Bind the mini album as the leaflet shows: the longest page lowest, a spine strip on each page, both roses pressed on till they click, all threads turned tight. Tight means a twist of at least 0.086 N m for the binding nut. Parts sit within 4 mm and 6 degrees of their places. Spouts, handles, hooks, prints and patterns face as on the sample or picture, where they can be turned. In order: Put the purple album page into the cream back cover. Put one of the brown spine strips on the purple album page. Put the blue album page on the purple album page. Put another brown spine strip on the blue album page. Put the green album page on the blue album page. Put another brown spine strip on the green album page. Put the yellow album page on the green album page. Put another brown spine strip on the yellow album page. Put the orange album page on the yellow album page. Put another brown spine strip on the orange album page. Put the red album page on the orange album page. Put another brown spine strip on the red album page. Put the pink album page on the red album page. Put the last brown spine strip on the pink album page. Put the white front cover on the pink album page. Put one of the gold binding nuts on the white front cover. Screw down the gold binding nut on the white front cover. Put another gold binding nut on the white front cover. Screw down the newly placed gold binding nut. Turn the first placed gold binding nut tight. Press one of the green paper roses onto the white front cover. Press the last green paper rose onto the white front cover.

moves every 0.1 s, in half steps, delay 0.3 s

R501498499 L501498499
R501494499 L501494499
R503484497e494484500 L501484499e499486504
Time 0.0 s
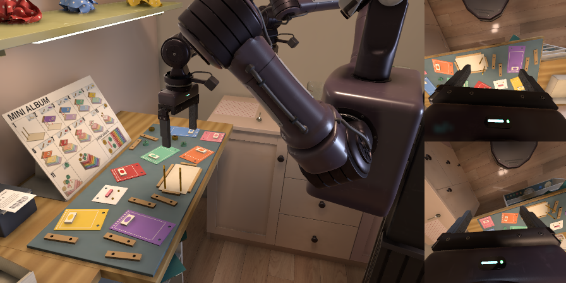C528 R545584507500600500452500412110e621512513 L483595434500600500452500412110e505517362

R503470497e496468501 L503470497e497470503
R503456497e496458499 L503456497e500460503
R503446497e494456494 L503448497e501458504
R501452499e494456497 L501452499e501458504
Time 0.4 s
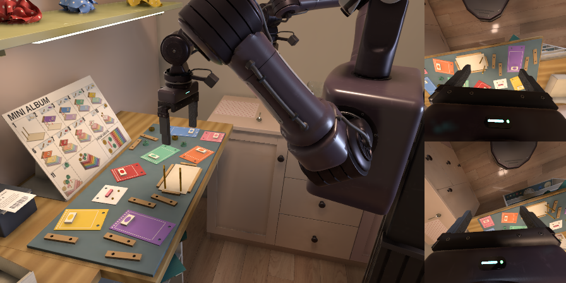C528 R545581507500600500452500412110e621510513 L482592434500600500452500412110e506515362

R501458499e494458500 L501456499e499458504
R501460499e494458500 L501460499e499460504
R501458499e494458500 L501460499e499460504
R501460499e494458500 L500460497e499460504
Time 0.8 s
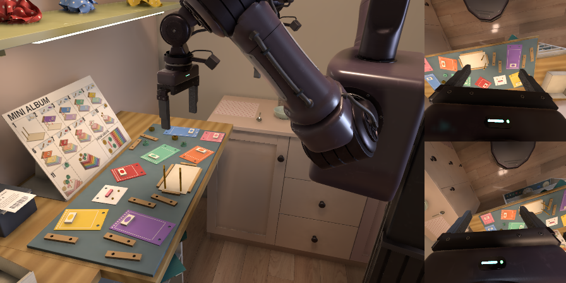C528 R545571507500600500452500412110e622501512 L483582434500600500452500412110e506506362

R501460499e494458500 L503460497e497460503
R503460497e496458501 L503460497e497460503
R503464497e494462506 L501466499e496462504
R501478499e493472507 L501478499e494472503
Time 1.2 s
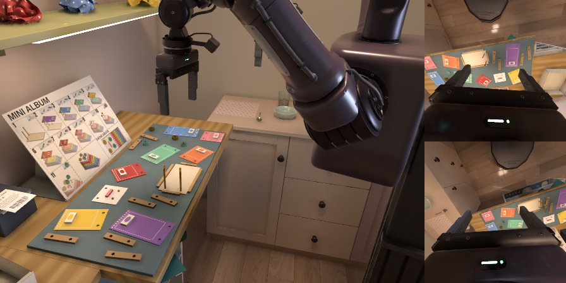C528 R545562507500600500452500412110e622492512 L482573434500600500452500412110e506497362

hold
hold
hold
hold
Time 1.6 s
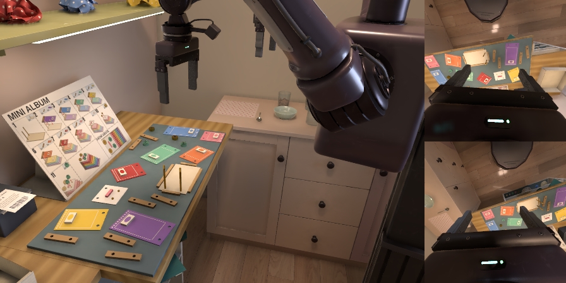C528 R545556507500600500452500412110e621484513 L483567434500600500452500412110e505489362

hold
L501502496500512500460
L501508493500530500460
L500516489500554500460
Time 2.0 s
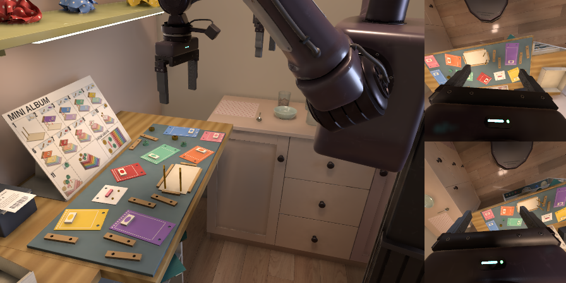C528 R545556507500600500452500412110e621484513 L483567434500600500452500412110e505489362

L499524484500578500500e504498493
L497528483501594501466e507496493
L499530482500600500500e496506490
L499530479500602500500e487512490
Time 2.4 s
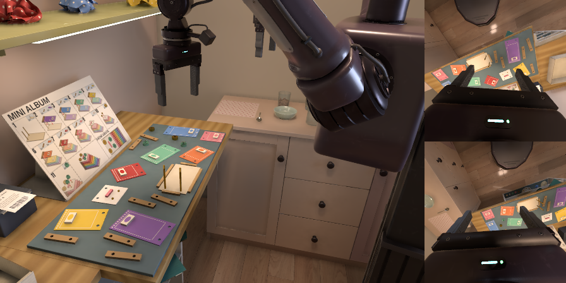C528 R545556507500600500452500412110e621484513 L482570433500600500427500432087e505489361

L497532480500604500500e483516489
L497532480500606500500e484518490
L497530480500604500500e482524487
R503498497 L499530482500604500500e486520489
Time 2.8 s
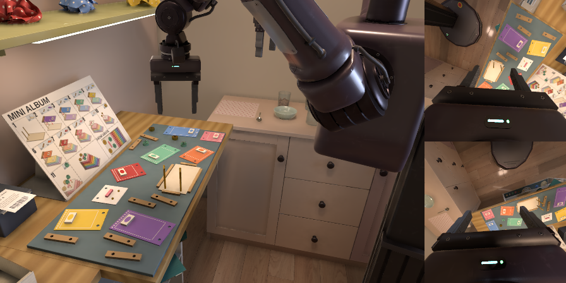C528 R545556507500600500452500412110e621484513 L481577429500600500400500502069e505490358

L499532482500606500500e484520490
L499530482501606501500e487518490
L499530482501604501500e484522487
L499532482500604500500e486520492
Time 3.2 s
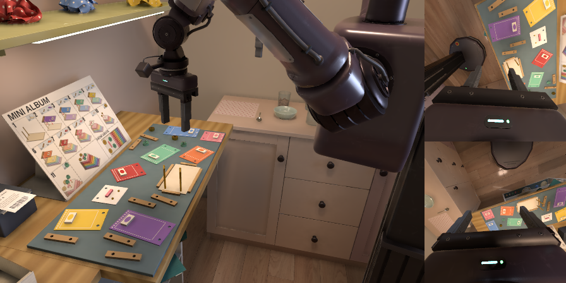C528 R545556507500600500452500412110e621484513 L480585424500600500440500580061e501495354

L499532482500602500500e484524490
L499524484500586500500e489520492
L500518486500568500500
L500510492500542503500
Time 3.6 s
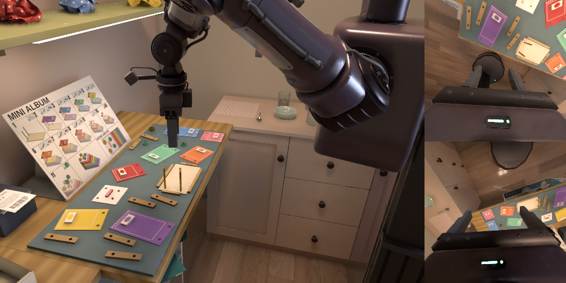C528 R545556507500600500452500412110e621484513 L480592421500600500514500599061e498500351

L501504496500520503500
hold
hold
hold
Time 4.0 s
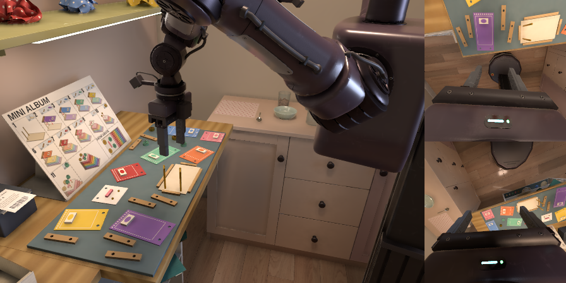C528 R544556507500600500452500412110e621484513 L479595419499600500547500588061e498501350

hold
hold
L503498497
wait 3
R503498500
R504498501499500501500
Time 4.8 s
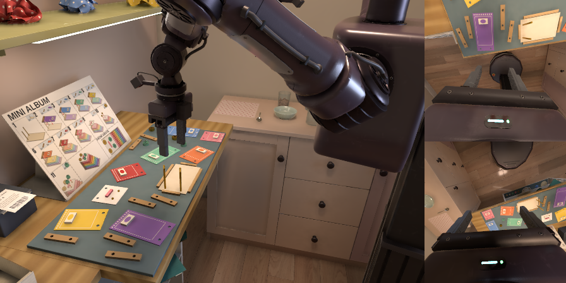C528 R545556507500600500452500412110e621484513 L479595419499600500548500588061e498501350

R507500507497498503500
R508500511497496503500 L504498499
R511500514496496504500
R514500517494496506500
R517504520493496507500
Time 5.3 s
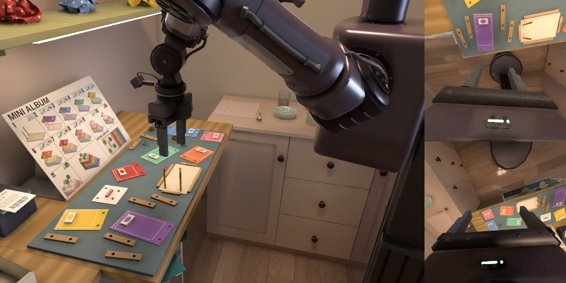C528 R545556509499600498453498412110e623485514 L479595418499600500548500588061e498501349

R518506521492494508500
R520508523493492510500
R521510521492490511500
R521514518489486511500 L501498499
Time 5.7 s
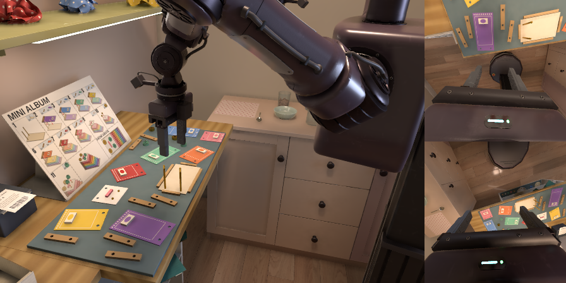C528 R548557512494600493456492411110e628488516 L479595418499600500548500588061e498501349

R521520516487484513500
R518526513486484514500
R517530506486480514500e531552523
R513534499486476517500e527556521
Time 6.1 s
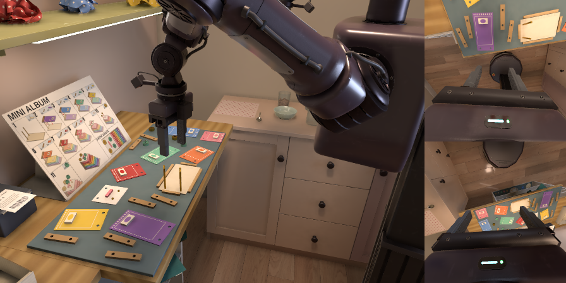C528 R552560517487598485466481408110e636497521 L480595419499600500548500588061e498501349

R508538492486474520500
R504540482484470521500
R497542472484466521500
R492544460484462524500
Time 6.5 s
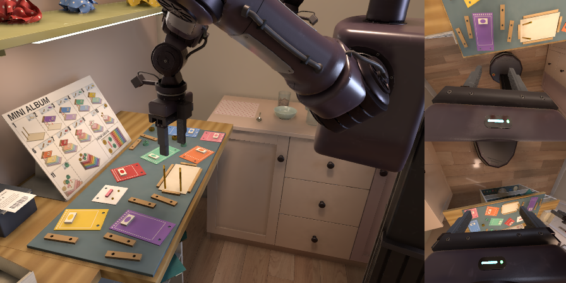C528 R555568518477592468488465407110e645515529 L480595419499600500548500588061e498501350

R487544448484460527500
R482540436486456528500e479592524
R477536426487450533500e469586523
R473532419489446537500e458582517
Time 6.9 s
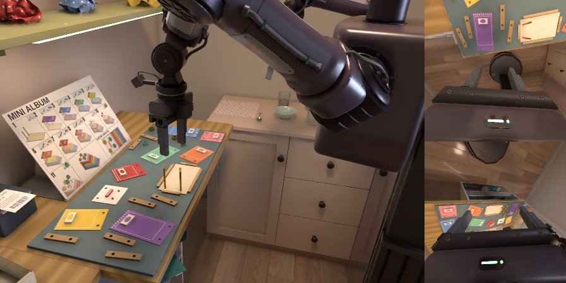C528 R553578510473582450522454414110e645534534 L480595419499600500548500588061e498501350

R469522424494446540500e446572517
R469514441501452535500e445554513
R469506455506458534500e448528513
R470504462508460534500e452514511
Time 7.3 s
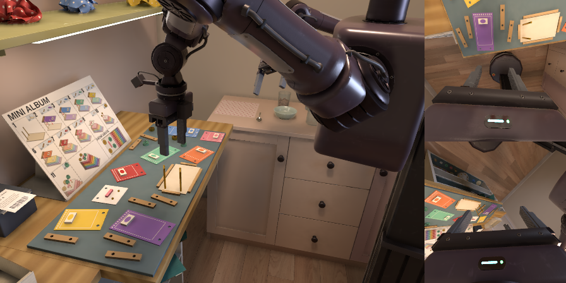C528 R546585495476570433565460435110e637551538 L480595419499600500548500588061e498501350

R472506463510460533500e451508510
R475506463511460531500e443502511
R476506465513460530500e445494510
R477510466514458528500e442484510
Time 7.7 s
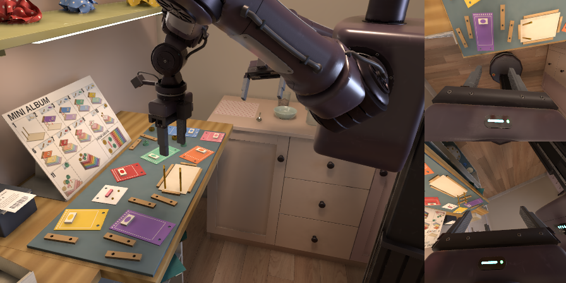C528 R540587487480568430587480456110e629555540 L479595419499600500548500588061e498501350

R479512470517458525500e443478506
R483512475518460524500e445476504
R486512480520460525500e452468503
R489514486521458524500e451462501
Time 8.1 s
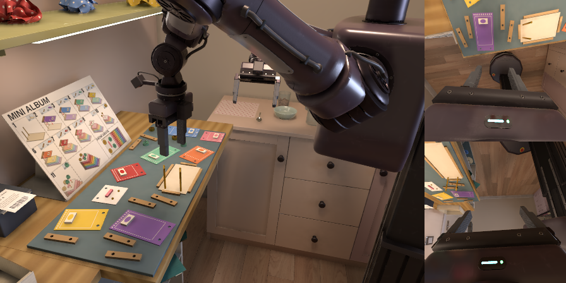C528 R534589479487572431599504486110e617553542 L479595419499600500548500588061e498501350

R490516493523460520500e451456499
R490516501523462517500e455454497
R492516511523464517500e465450493
R494514517524466516500e469450492
